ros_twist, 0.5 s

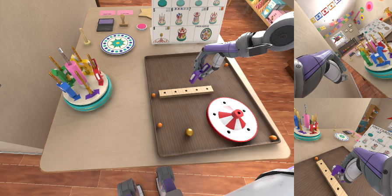R 412 -313 867, -6 24 -97, 96 27 0, 15, tips 16 30 124, 21 61 125, 4 59 126, -13 56 122. L 518 362 909, 43 -24 -87, -76 42 -50, 10, tips 15 -34 125, 21 -60 126, 4 -59 125, -12 -60 122. Base. Head -18 59. Camera 174 -21 1205, 48 -16 -86, -31 -95 0

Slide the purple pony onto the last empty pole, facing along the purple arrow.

right_twist: {linear: {x: 0.044, y: 0.215, z: 0.068}, angular: {x: -0.01, y: 0.00, z: 0.14}}
right_gripper: {position: 0.000}
right_thumb: {thumb_x: 0.000, thumb_y: 0.000, thumb_z: 0.000}
right_index: {index_x: 0.000, index_y: 0.000, index_z: 0.000}
right_middle: {middle_x: 0.000, middle_y: 0.000, middle_z: 0.000}
right_ring: {ring_x: 0.000, ring_y: 0.000, ring_z: 0.000}
left_twist: {linear: {x: 0.000, y: 0.000, z: 0.000}, angular: {x: 0.00, y: 0.00, z: 0.00}}
left_gripper: {position: 0.010}
left_thumb: {thumb_x: 0.000, thumb_y: 0.000, thumb_z: 0.000}
left_index: {index_x: 0.000, index_y: 0.000, index_z: 0.000}
left_middle: {middle_x: 0.000, middle_y: 0.000, middle_z: 0.000}
left_ring: {ring_x: 0.000, ring_y: 0.000, ring_z: 0.000}
cmd_vel: {linear: {x: 0.000, y: 0.000}, angular: {z: 0.000}}
head: {pan: 0.00, tilt: 0.00}
